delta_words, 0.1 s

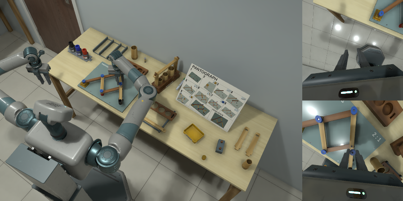R -213 1429 1099, 1 100 -1, 100 -1 -2, 23. L -688 1332 1032, -1 100 0, 100 1 -10, 36. Base. Camera 1534, 0 83 55, 100 0 0

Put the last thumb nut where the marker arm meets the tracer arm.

R left 9 down 29 away 10 tipaway 1 ccw 3 close 11 L right 0 B500500500
